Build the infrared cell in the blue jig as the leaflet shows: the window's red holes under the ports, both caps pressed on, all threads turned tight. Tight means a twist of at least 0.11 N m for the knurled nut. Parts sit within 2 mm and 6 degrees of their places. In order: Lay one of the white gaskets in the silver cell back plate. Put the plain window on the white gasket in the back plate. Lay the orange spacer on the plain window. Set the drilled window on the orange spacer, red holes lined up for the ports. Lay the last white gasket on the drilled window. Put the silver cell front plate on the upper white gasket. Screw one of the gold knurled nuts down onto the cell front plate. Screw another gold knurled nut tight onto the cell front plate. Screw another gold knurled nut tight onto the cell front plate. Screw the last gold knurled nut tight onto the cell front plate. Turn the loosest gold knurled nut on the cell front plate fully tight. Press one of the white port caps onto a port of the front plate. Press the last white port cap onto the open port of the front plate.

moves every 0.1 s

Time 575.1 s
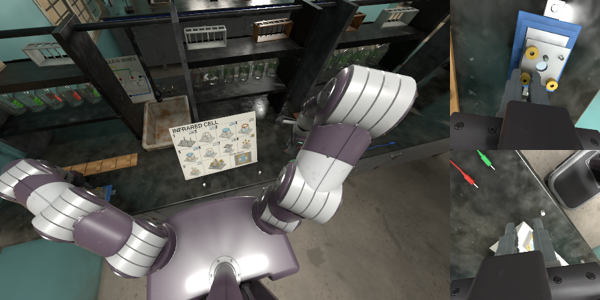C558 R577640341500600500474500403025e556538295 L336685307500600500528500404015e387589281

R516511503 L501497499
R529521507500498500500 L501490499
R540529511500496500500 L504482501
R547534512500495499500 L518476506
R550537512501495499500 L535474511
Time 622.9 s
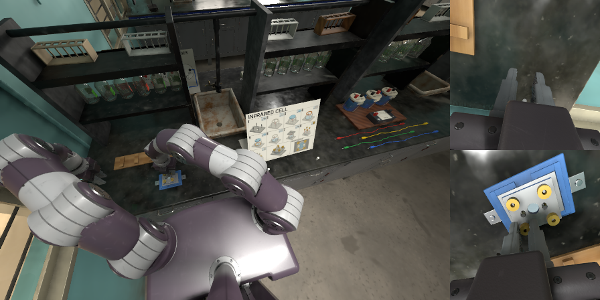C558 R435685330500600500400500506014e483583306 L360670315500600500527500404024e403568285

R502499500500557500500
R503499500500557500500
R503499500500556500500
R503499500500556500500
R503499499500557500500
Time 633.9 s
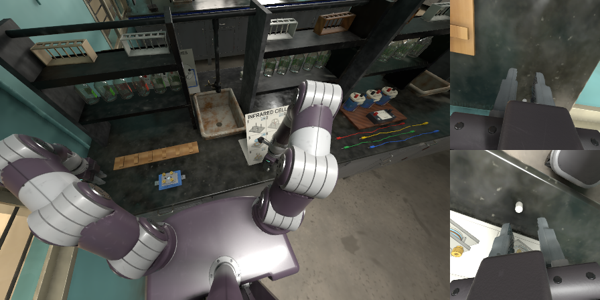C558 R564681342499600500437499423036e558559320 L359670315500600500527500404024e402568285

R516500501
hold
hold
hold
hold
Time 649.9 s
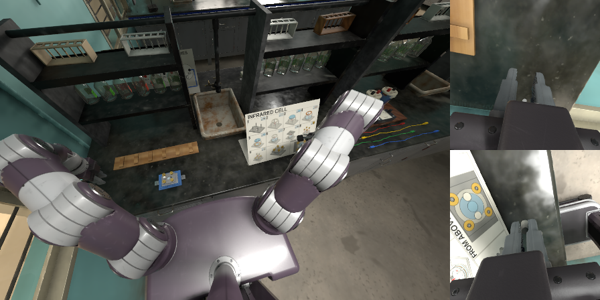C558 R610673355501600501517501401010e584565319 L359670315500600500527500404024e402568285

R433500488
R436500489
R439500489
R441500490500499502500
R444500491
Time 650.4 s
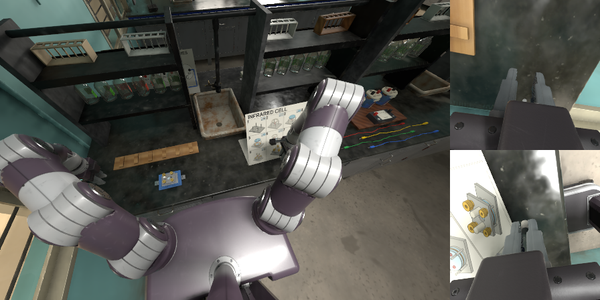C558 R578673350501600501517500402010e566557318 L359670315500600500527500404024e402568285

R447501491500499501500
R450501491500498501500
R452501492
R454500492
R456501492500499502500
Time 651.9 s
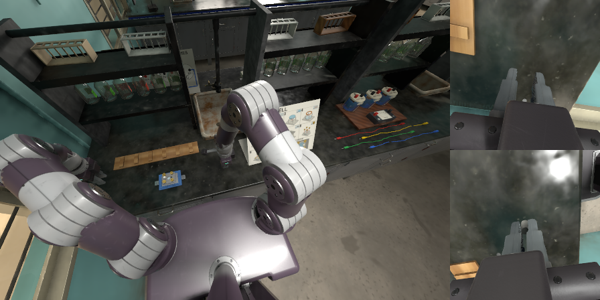C558 R502675337502600501523501403010e521555312 L359670315500600500527500404024e402568285

R432501488
R432501488
R432501488499499502500
R431502489
R431502489
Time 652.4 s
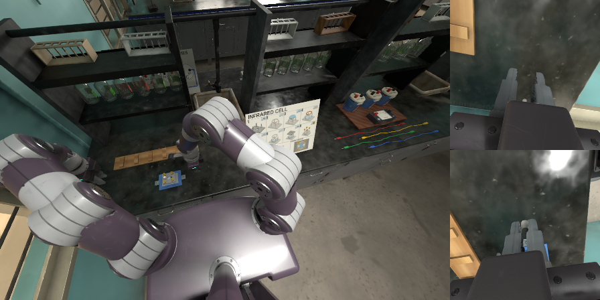C558 R467676331501600500524500403010e501562307 L360670315500600500527500404024e403568285

R432502489
R434501488
R438501489
R453501492
R470501494500499501500
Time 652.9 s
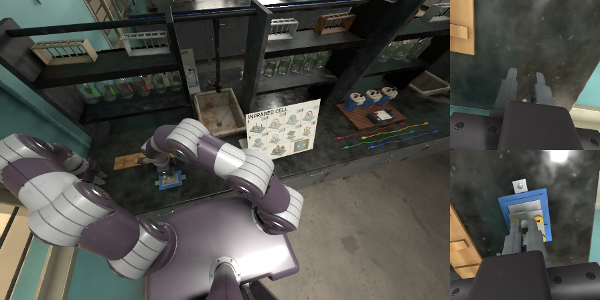C558 R437676325501600500524500403010e486574303 L360671315500600500527500404024e403568285

R486500497
R496499499
hold
hold
hold
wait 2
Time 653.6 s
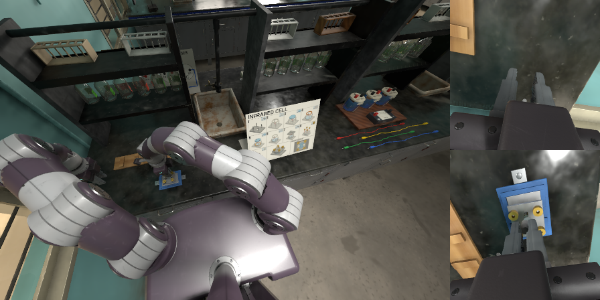C558 R434676325501600500525500403010e484576302 L360670315500600500527500404024e403568285

R502500500
hold
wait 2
R502500498
R503501497
R503505497500500501500
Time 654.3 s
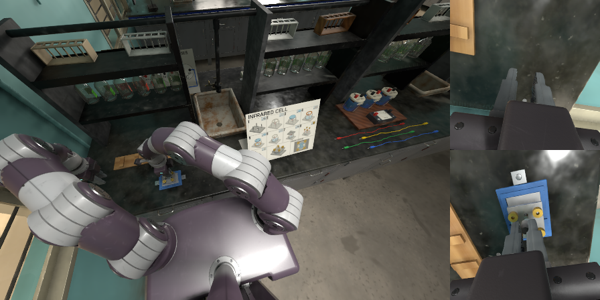C558 R435677325500600500525500403010e484576302 L360670315500600500527500404024e403568285

R502508498
R502509499
R501506500
R501504500
R501504499
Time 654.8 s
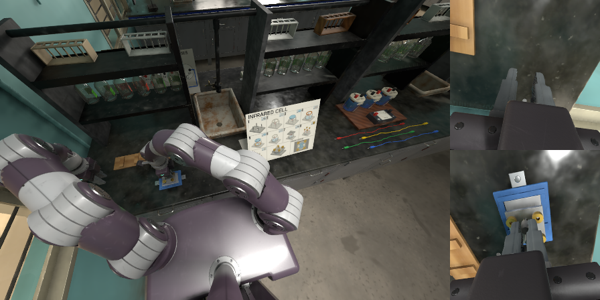C558 R435681325500600500525500403010e483579303 L360670315500600500527500404024e403568285

R501504499
R501503499
hold
hold
R502499499
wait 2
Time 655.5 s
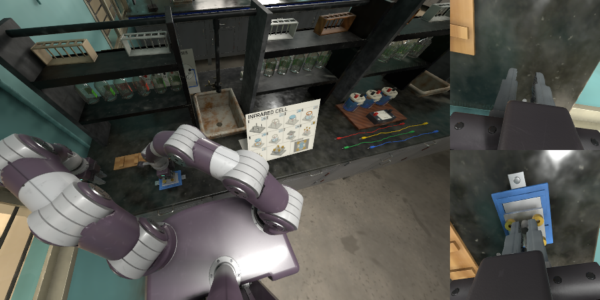C558 R435682325500600500525500403010e483580303 L360670315500600500527500404024e403568285

R501502499
R501505499
R501507499
R502508499
hold
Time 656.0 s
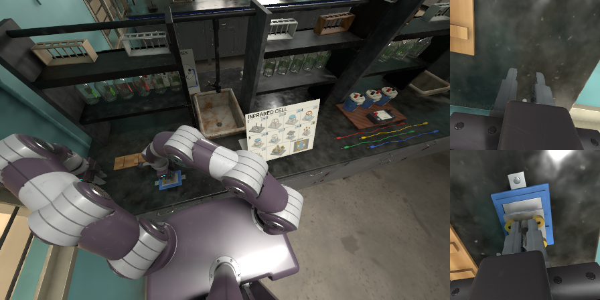C558 R434684325500600500525500403010e482581303 L360670315500600500527500404024e402568285

hold
R502505499
R502502499
R502499499
R502496499
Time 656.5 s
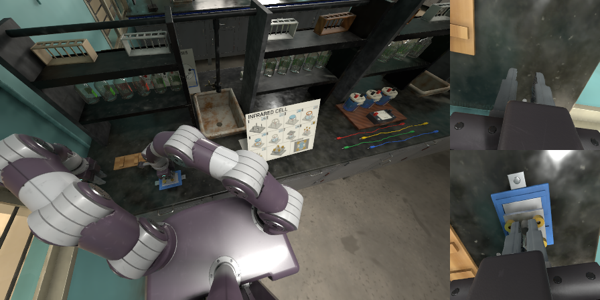C558 R435683325500600500525500403010e482580303 L360671315500600500527500404024e403568285

hold
hold
R501497499
R501499499500500500511
hold
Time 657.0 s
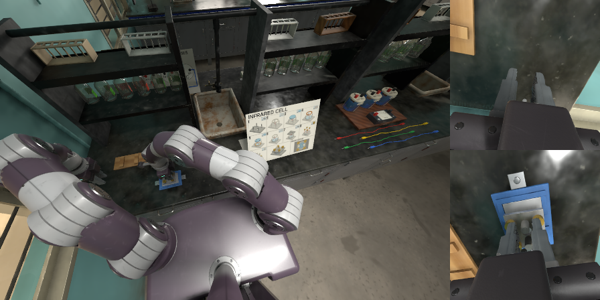C558 R435683325500600500525500403021e482580303 L360670315500600500527500404024e403568285

hold
hold
R501498500
R502491499
R503482498
R510470493
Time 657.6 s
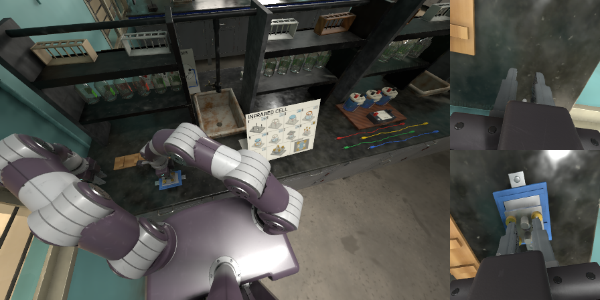C558 R436678324500600500525500403021e484578302 L360670315500600500527500404024e403568285

R518461488500500500539
R525456483
R528457481
R524466485
R516478490
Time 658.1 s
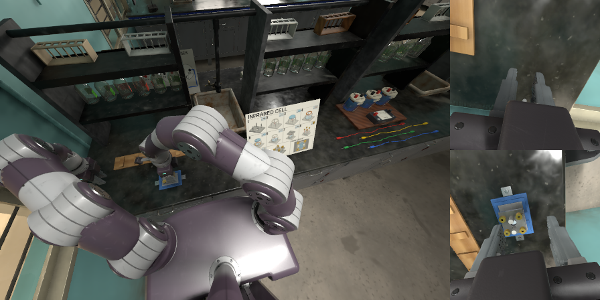C558 R447659317499600501525501403060e495558296 L360670315500600500527500404024e402568285

R508489495
hold
hold
R502500499
hold
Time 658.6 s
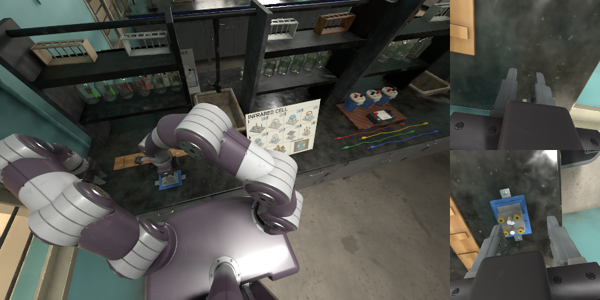C558 R448657316500600500525500403060e497556295 L360670315500600500527500404024e403568285

hold
R502499499
hold
hold
hold
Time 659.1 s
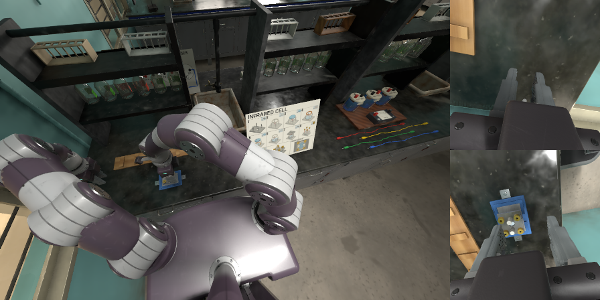C558 R448657316500600500525500403060e497556295 L360670315500600500527500404024e403568285

done
